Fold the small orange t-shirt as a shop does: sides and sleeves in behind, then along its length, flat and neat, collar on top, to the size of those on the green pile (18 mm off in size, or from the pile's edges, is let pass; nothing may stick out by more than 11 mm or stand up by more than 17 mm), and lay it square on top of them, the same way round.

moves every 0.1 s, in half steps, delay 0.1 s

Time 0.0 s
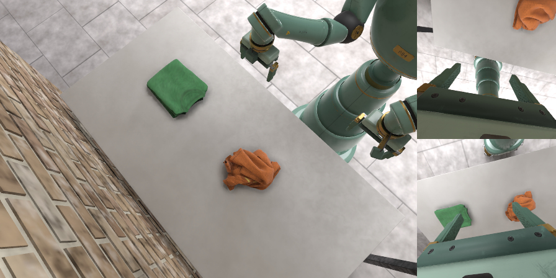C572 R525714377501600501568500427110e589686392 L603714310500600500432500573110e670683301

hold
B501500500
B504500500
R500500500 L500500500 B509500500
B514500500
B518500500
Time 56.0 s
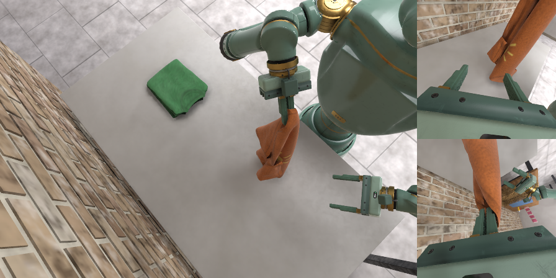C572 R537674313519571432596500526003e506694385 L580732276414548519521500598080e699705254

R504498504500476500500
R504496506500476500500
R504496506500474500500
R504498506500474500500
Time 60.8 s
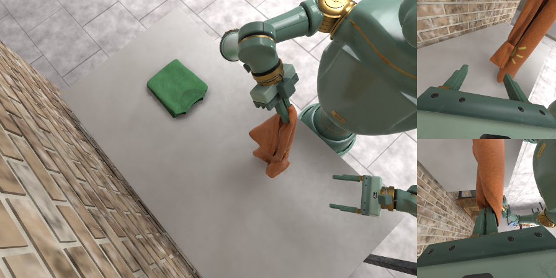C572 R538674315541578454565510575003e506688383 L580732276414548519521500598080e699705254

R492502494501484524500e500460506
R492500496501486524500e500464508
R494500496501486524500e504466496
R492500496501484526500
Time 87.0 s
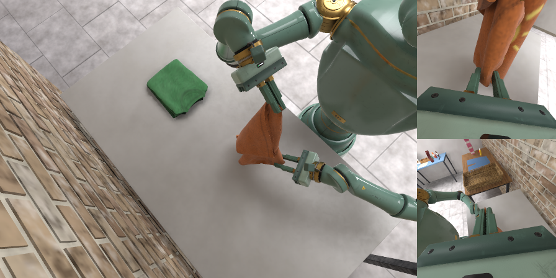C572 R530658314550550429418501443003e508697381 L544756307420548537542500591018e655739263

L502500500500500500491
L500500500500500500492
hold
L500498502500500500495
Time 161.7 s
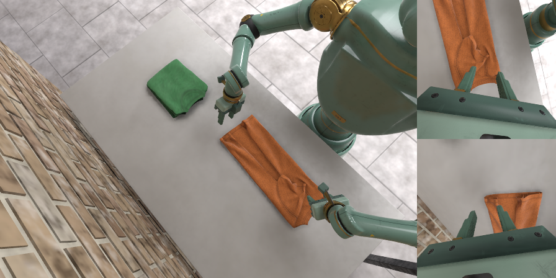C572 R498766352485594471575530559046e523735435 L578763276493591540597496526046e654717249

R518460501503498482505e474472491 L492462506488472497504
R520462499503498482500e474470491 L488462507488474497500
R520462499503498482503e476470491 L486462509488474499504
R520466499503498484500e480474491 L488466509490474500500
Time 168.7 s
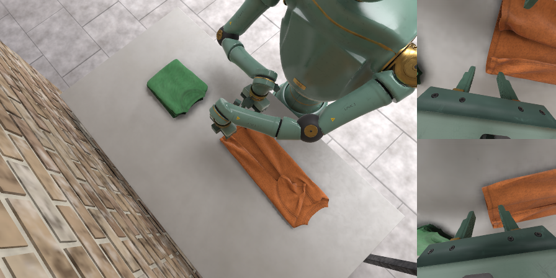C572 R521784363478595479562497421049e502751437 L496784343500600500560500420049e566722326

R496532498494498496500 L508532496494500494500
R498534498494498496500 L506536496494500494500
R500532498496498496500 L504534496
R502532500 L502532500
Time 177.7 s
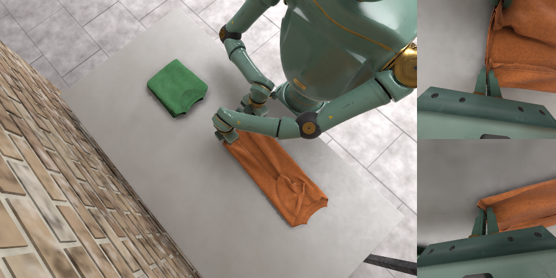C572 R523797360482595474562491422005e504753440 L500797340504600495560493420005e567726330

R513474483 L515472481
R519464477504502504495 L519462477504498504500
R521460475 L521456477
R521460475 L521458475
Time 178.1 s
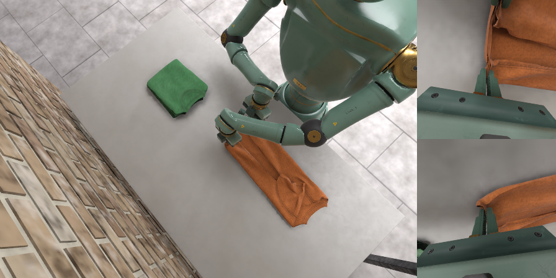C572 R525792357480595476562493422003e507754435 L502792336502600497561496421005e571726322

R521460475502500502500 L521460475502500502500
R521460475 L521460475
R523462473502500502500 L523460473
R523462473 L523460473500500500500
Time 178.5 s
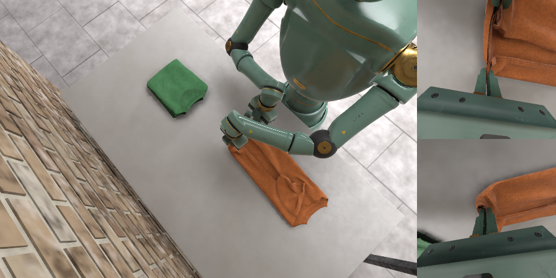C572 R529784352479595477562495422003e511755426 L507784331500600498561498421005e576725312

R523462473502502502500e524494453 L521460473
R523462473e520490451 L523460473502500502500
R523462473502500502500e508482450 L523460473
R523462471e492470446 L523462473
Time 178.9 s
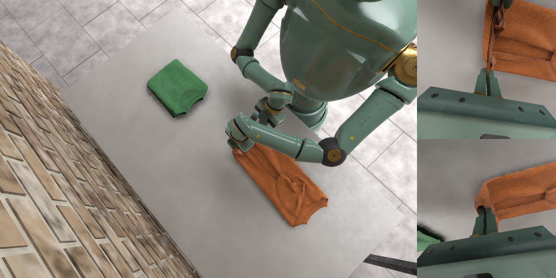C572 R534776346478595479561497421003e516753416 L511775325499600498561499421005e581722305

R523462473e476456443 L521462473500500500500
R523462473502500502500e468444441 L523462473500500502500
R525462473e469436439 L523464473
R525462473502500500500e474434441 L525464471
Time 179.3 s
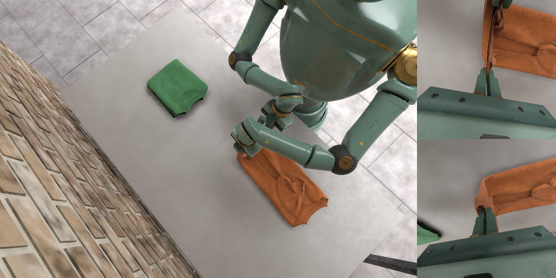C572 R539768340476595479562498421003e513745404 L516767319497600499561501421005e586718298

R525462471502500500500e482434443 L525464471502500502500
R523462471e490434446 L523464471
R525464469502500500500e496436450 L525464469
R525464469e502436452 L525464469500500500500
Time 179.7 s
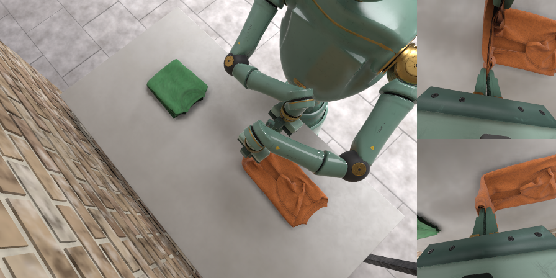C572 R544760333475595480562500421003e509731392 L521760313496600499561502421005e592714292

R525462469502502500500e508436456 L525466471502500502500
R527462469e514438459 L525466469
R527464469500500502500e518440461 L527466467500500502500
R527466469e520442465 L527468469
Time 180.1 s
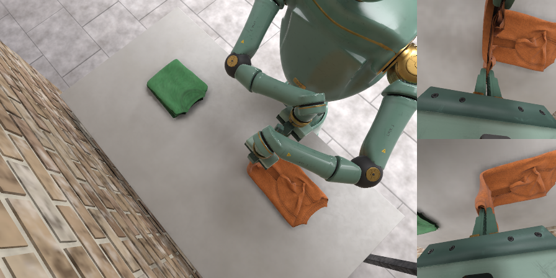C572 R549753327475595482561501421003e510717382 L526752307494600500561504421005e598710288

R525466469500500500500e521444469 L525470471500500502500
R523470473502500500500e521448473 L521474475
R519476479e517460481 L517480479
R513484485e513472487 L513486485
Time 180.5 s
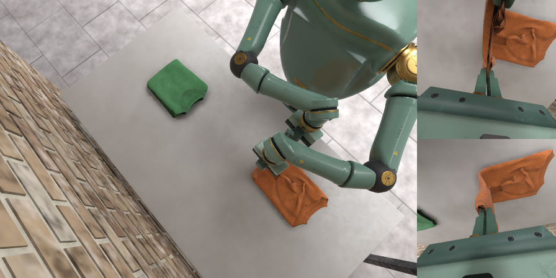C572 R555746320474595483561503421003e514706376 L531746300493600500561504421005e604706284

R506490492 L506492492
hold
hold
hold
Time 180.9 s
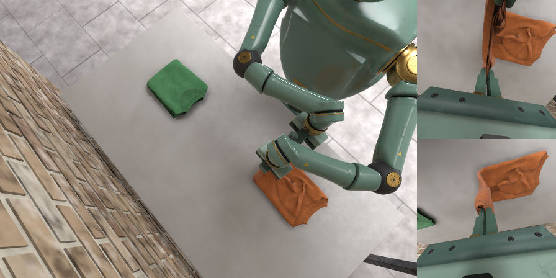C572 R556744318474595483561503421003e516702374 L533745298493600500561504421005e606705283

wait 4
R500500502 L500498502
R498500504 L498498504 B500501500
R496500506 L496498506 B500503500
R494498506 L496500506 B500504500
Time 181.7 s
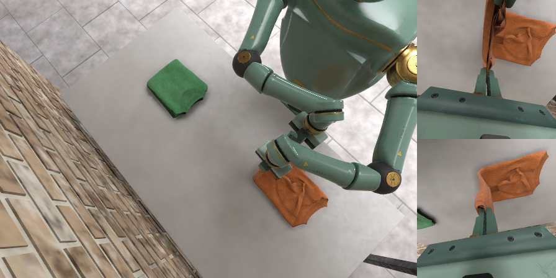C572 R556744318474595483561502421003e516702374 L533745299493600500561504421005e606705283

R494498508 L496500508 B500505500
R494498510 L492500510 B500506500
R492500512 L490498512 B500507500
R490500512 L489498514 B500508500
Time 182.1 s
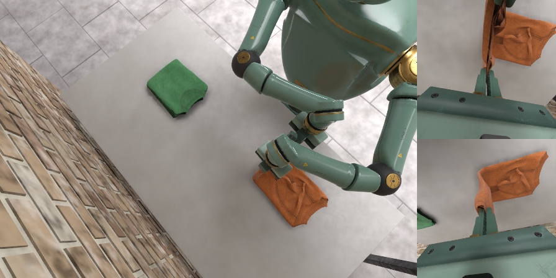C572 R556744318474595483561502421003e515702373 L533745298493600500561504421005e605705282

R487500513 L489498516 B500509500
R487498515 L487500515 B500510499
R485498517 L485500517 B500510499
R483500519 L483498519 B500511500
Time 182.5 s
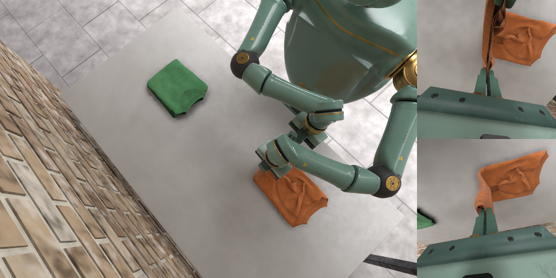C572 R556744318474595483561502421003e514701372 L533745299493600500561504421005e605705281

R483500521 L483498519 B500512500
R483500521e479502513 L483498519 B500513500
R481500521e479504515 L481498521 B500514500
R481500523e477500515 L481498523 B500515500
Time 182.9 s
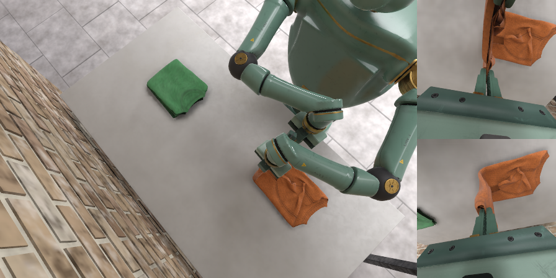C572 R556744319474595483561502421003e513701372 L532745299493600500561504421005e604704279

R479498523e475498517 L479500525 B500515500
R479498525 L479500523 B500516500
R477498525 L477498525 B500516500
R477500525 L479500525 B500517499
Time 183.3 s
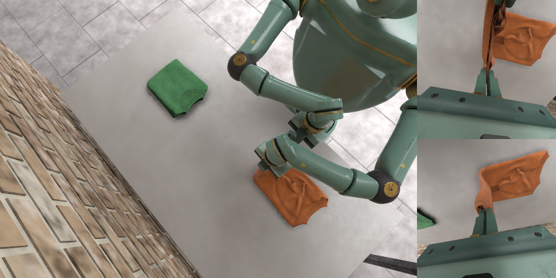C572 R555744319474595483561502421003e512701371 L532745299493600500561504421005e603704277

R477500527 L477500527 B500517499
R477500527 L477498527 B500517500
R475500527e477502523 L477498527 B500517500
R475498527e477504525 L475498529 B500518500
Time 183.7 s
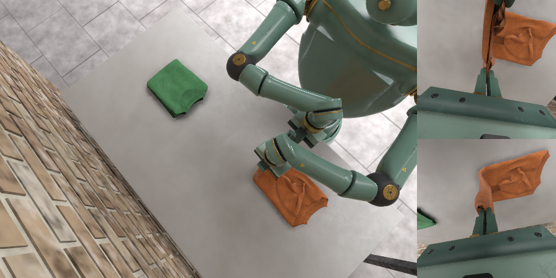C572 R555744319474595483561502421003e511700370 L532745299493600500561504421005e602703275

R477498529e477502525 L475498529 B500518500
R477500529 L475498527 B500518500
R475500529 L475500529 B500518500
R475500527 L475500529 B500518499
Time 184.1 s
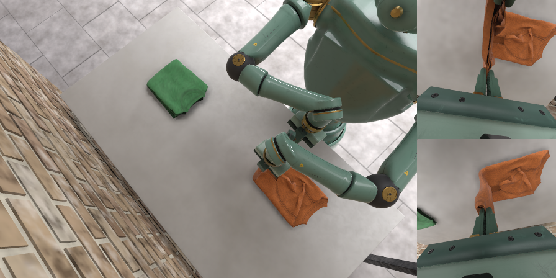C572 R555744319474595483561502421003e511701370 L531745300493600500561504421005e601703274

R475498527 L477498527 B500518499
R477498527 L477498527 B500518500
R477498527e481504529 L477498527 B500517500
R477500527e483508529 L477500527 B500517500
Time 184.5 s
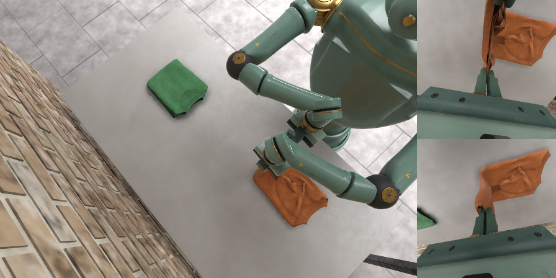C572 R555744319474595483561502421003e511700371 L531745300493600500561504421005e601702273

R477500527 L477498527 B500517500
R479500525 L479498525 B500516500
R479500523 L479498523 B500516500
R479500525 L479500525 B500515500
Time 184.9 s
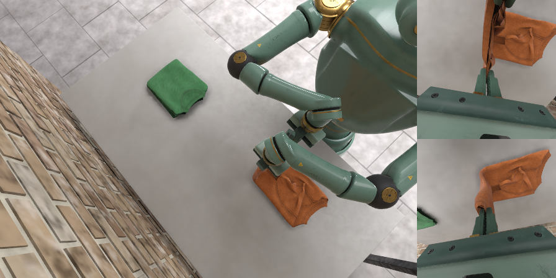C572 R555744320474595483561502421003e512701373 L531745300493600500561504421005e601701273

R481498523 L481498523 B500515499
R481498521 L481498521 B500514499
R483498519e489508526 L483498521 B500513500
R483500519 L483498519 B500512500
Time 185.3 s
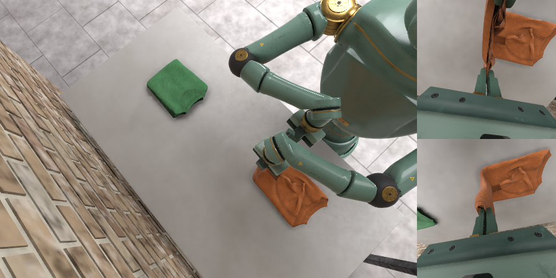C572 R554744320474595483561502420003e513701374 L531745300493600500561504421005e601701274

R483500519 L483498519 B500512500
R485500517 L485498517 B500511500
R487500515 L489500516 B500510500
R489498514 L489500514 B500509500
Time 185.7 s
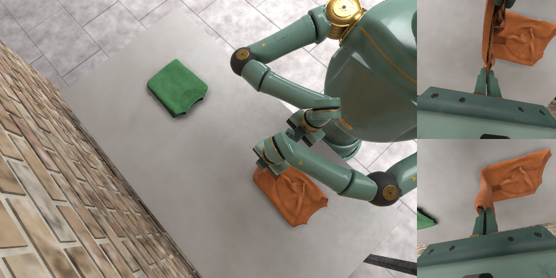C572 R554744320474595483561502420003e514703376 L531745300493600500561504421005e601700275

R489498514 L489500514 B500508500
R492500512 L490498512 B500507500
R492500510 L492498510 B500506500
R494498508 L494498508 B500505500
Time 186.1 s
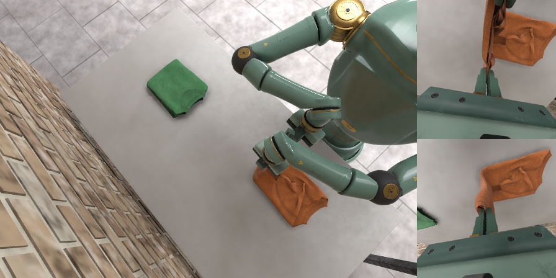C572 R554744320474595483561502421003e515703377 L531745301493600500561504421005e602700276

R496498506 L496500506 B500504500
R498500506 L498500506 B500503500
R498500504
L500498502
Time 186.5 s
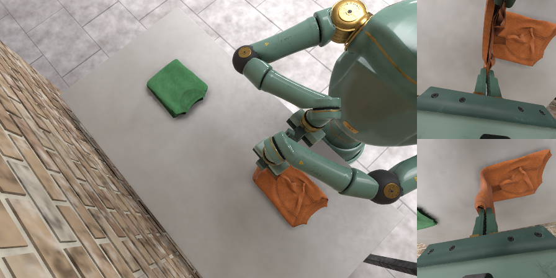C572 R554744320474595483561502421003e516703378 L531745301493600500561504421005e602700276

hold
hold
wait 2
R508500492502500502500 L508502492502500502500
R517504485 L517504483504500504500
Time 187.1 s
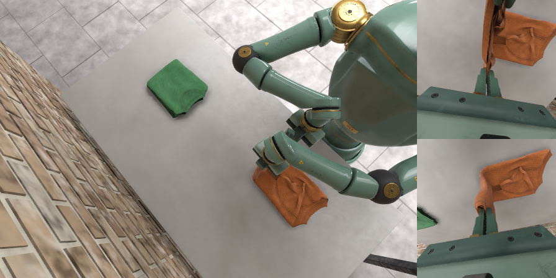C572 R554744320474595483561502420003e516703378 L531745301493600500561504421005e602699276

R525508475504500504500 L525508473504498504500
R527512471504500504500 L529510469506498504500
R527514469504500504500e520478445 L529516469506500504500
R527518471504500504500e520486451 L527522469
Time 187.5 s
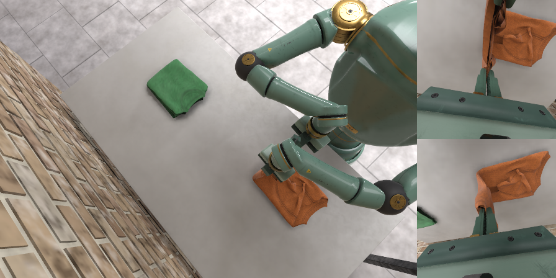C572 R558746316471595485560506421003e518701369 L535746296490599503561508421005e607703268

R527524471504500504500 L525526471504500502500
R525530473504500502500 L523528473504500502500
R525532471502502502500 L523530473504500502500
R523532471502502504500 L523534473504500502500
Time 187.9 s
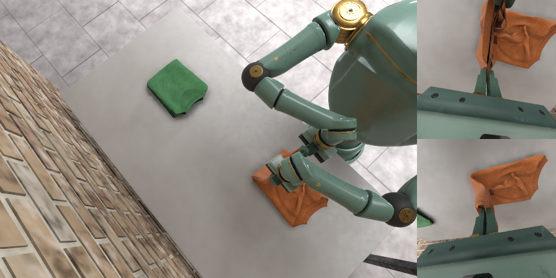C572 R564751309469594489560510421003e523701360 L540752290488599506561512421005e614708261

R523534471502500504500 L523536473506500502500
R523538473504500504500e531532469 L521538473504500502500
R523538473 L521538473504500502500
R523538473502500502500 L521538473504500504500
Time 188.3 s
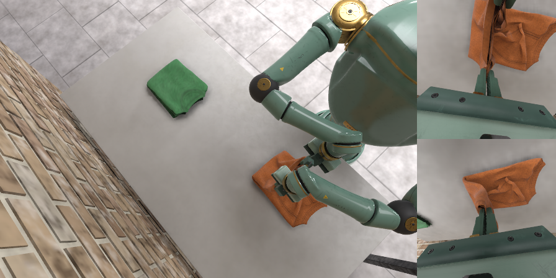C572 R568759303466594491559514420003e529706352 L545759284486599509561516422005e621714257

R523538473502500504500 L521536473504500504500
R523536473504500504500 L523538473504500502500
R523534473504500504500 L523536473504500502500
R523534473504500504500 L521534473506500504500
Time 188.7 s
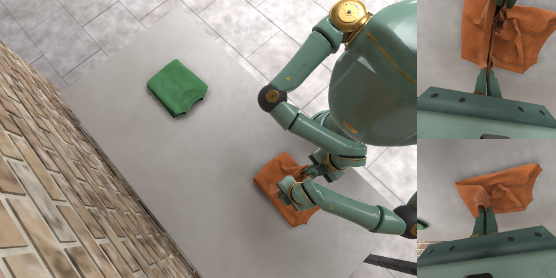C572 R573767297464593494558517420003e537711346 L549767278484598512560519422005e628720254

R523532471504500504500e541530478 L521532473506500504500
R523530471504500502500 L523532473506500504500
R523532473504502502500 L523532473508500504500
R523532473504502504500 L523532473508500506500
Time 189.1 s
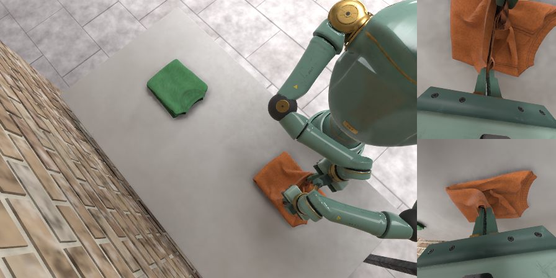C572 R578774291462592497557521421003e545717341 L554774272482597516559524423005e635725252

R523532471504500504500 L523534473508500504500
R523532471506500504500 L523532473508502504500
R523532473506500504500 L523532473508500504500
R523530473504500502500e557528488 L523532473506500506500
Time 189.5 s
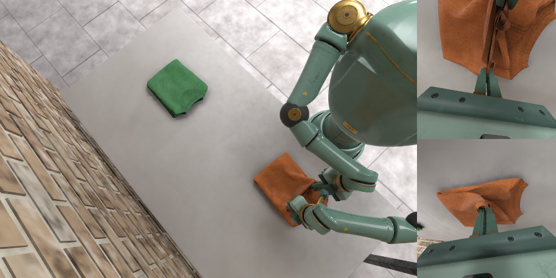C572 R582781285459591502556526421003e555721337 L559781266479595522558530424005e643730250

R521528475504500502500e554526490 L521530475506500504500
R519526479504502502500 L517526477506500504500
R515520483 L513520483
R511514486500500502500 L511514486502500502500
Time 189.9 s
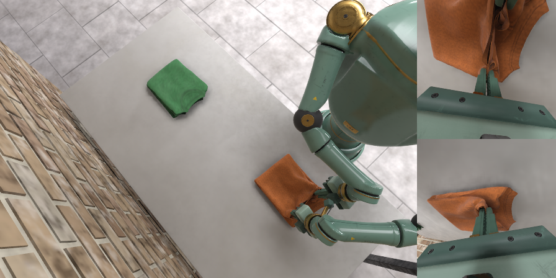C572 R587787280457590506554531422003e567725334 L563788261475593526557536426005e648733250

R506506492 L506506494
hold
hold
hold
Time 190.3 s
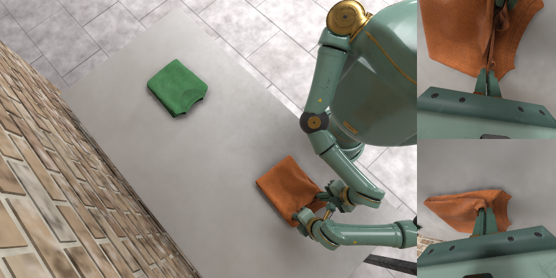C572 R588789278457590506554531422003e571725333 L564790259475593527557537426005e650733250

hold
R502500500500500498500 L502500498504500502500
R504502496498500496500 L502502496506500504500
R508504494496500494500 L504504494508500508500
R510504492494498492500 L506506494510500508500
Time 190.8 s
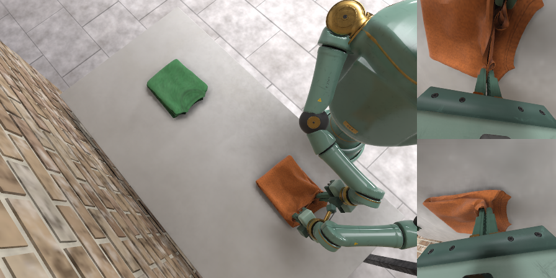C572 R588790278458591505555530422003e571725333 L565790259473592529556539427005e651734250

R510504494494498492500 L508506492510500508500
R506504494494500494500 L506504490508500508500
R504504496496500494500 L504502494506500506500
R504504496 L502502496504500504500
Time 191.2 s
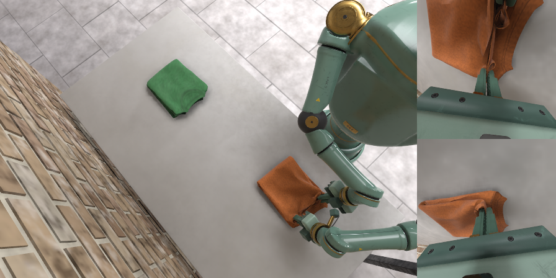C572 R590791276463593501557524421003e570726334 L566791257468588535553547430005e654735250

R504502498498498498500
L502500500502500502500
R500498502
hold
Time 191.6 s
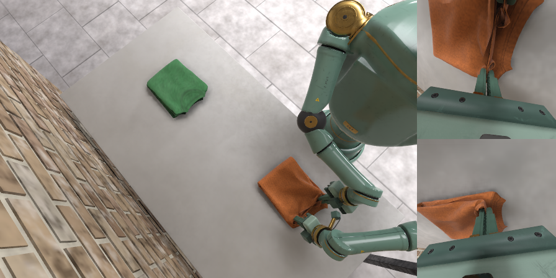C572 R591791276465594500558522421003e569727334 L566792257466587537552550431005e655736250

hold
R500500500500502500512 L500498500500500500512
hold
R502498500500500500500
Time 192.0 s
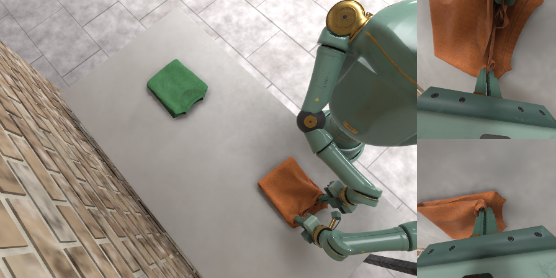C572 R591791276465594500557522421006e569727334 L566792257466586537552550431007e655736250

hold
hold
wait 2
R508496494496500498500 L508496492
R517492487492498494503 L517492485500500500504
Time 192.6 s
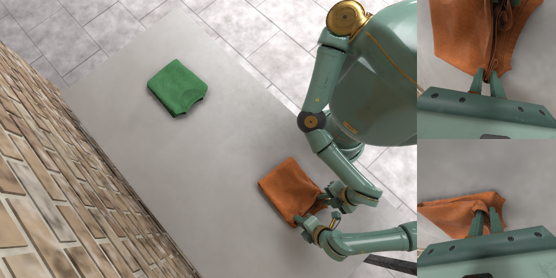C572 R591791276465594500557522421015e569727334 L566792256466586537552550431017e655736250

R525484481490498490500 L523484477498500498500
R525476479489498488512 L525476475496500496510
R523468481488498490500 L523466477492500492500
R519460485488498492511 L521460479487500487510
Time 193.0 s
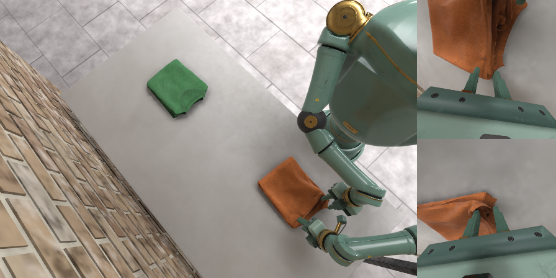C572 R595788272471595494559513421030e569726334 L570789252467587536553549430031e659734248

R514454489488498493500 L515454485483500485500
R508452492490498496509 L510454488481500483509
R502454496492498496500 L506454496481500479500
R498458500492498498506 L502458500479500479507
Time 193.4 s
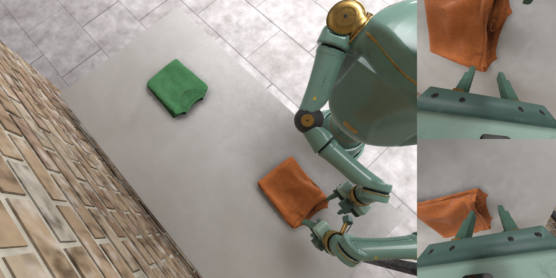C572 R598779269476596485561504421050e566723333 L574780249476594525557535426050e659728244

R494462504492500500500 L496462506479500481500
R492468508494500500504 L494466510481500481503
R490474508 L492472510485502485500
R492482506498500500500 L492480508490502490500
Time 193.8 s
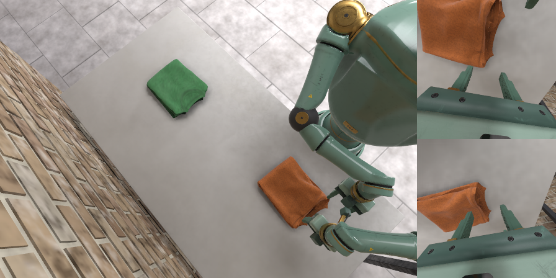C572 R597771270477595480561498421060e561721334 L573772249489599511561515422060e651720242

R496490502498500500500 L496488506494500494500
hold
hold
L502500500
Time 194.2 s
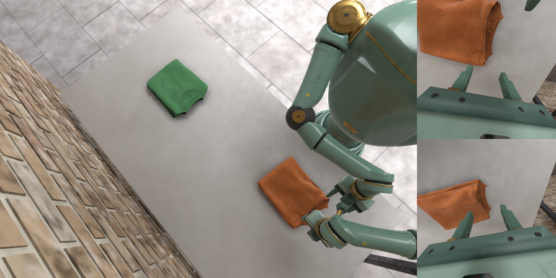C572 R596769270477595479562497421060e559720335 L572769250494600506561508421060e647718242

R500498502 L500500502
R498498504 L498500504 B500502500
R494500508 L494500508 B500504500
R490500512 L492500512 B500507500
R487500515 L487498515 B500510500
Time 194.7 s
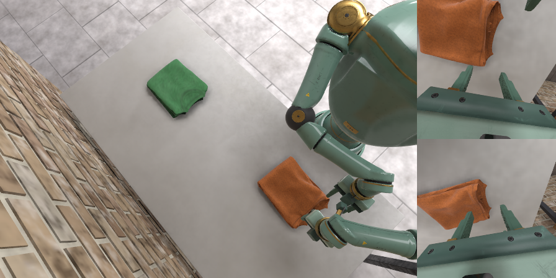C572 R596769270477595479562497421060e559720334 L572769250494600506561508421060e647718241

R483500519 L483498519 B500512500
R483500521 L481500521 B500514500
R479500523 L481500523 B500515500
R479500523 L481498523 B500515500
